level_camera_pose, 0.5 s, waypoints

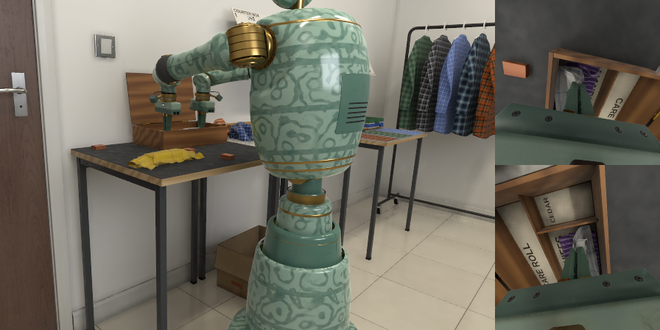R -197 222 1703, -4 100 3, 76 5 -65, 2. L -319 223 1561, -5 100 3, -74 -5 67, 3. Base. Camera 1094, 1 22 98, 100 -4 0
R451556676496600503576505435002 L420556640495600503426495567003 B500500500

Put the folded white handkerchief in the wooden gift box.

R446561680493600505576508435004 L416561644493600505426491567004
